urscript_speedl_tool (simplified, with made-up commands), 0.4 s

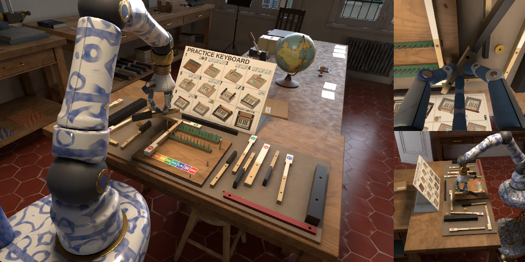R -103 470 851, -1 100 1, -49 -1 87, 14, tips 0 -14 148, 13 8 146, -14 8 147. Base. Camera 585, 3 55 84, 100 -5 0

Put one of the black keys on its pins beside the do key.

speedl(in_tool([-0.054, -0.111, 0.033, 0.00, 0.00, -1.24]), a=5)
rq_move(255)
set_thumb([0.000, 0.000, 0.000])
set_index([0.000, 0.000, 0.000])
set_middle([0.000, 0.000, 0.000])
set_base([0.000, 0.000, 0.000])
